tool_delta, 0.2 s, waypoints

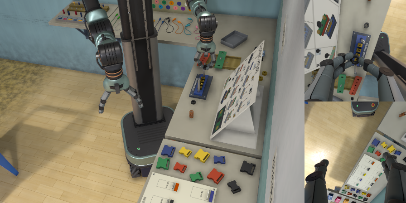R -176 781 828, 0 100 0, 98 0 20, 126, tips 0 -75 146, 12 74 147, -12 74 147. L 195 935 1252, 0 100 0, -98 0 18, 12, tips 0 16 145, 12 -12 146, -12 -14 147. Base. Camera 1102, -5 68 73, 100 8 0

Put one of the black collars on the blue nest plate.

R500501500500500500500i500500500m500500500 L469503499500500501488t500489496i500508497m500512495 B500499500
